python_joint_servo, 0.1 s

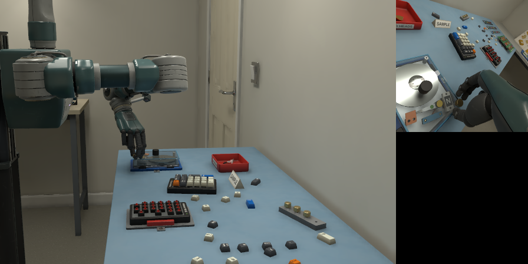R joints 92 -5 -103 118 -89 115 8, 307 66 905, 0 0 -100, 42 -91 0, 22, tips 15 28 125, 23 65 126, 7 65 125, -10 41 66, -22 39 59. Torso joints 662. Base. Camera 297 -1285 1246, 15 97 -20, 99 -15 1
arm.servo_j([1.604, -0.080, -1.793, 2.053, -1.560, 2.001, 0.140])
arm.gripper.move(0.022)
arm.move_thumb(0.015, 0.028, 0.125)
arm.move_index(0.023, 0.065, 0.126)
arm.move_middle(0.007, 0.065, 0.125)
arm.move_ring(-0.010, 0.041, 0.066)
arm.move_little(-0.022, 0.039, 0.059)
torso.move(0.662)
base.move(0.000, 0.000, 0.000)

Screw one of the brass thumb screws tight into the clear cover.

arm.servo_j([1.620, -0.048, -1.828, 2.215, -1.812, 1.972, -0.201])
arm.move_thumb(0.015, 0.028, 0.124)
arm.move_little(-0.021, 0.039, 0.059)
torso.move(0.665)
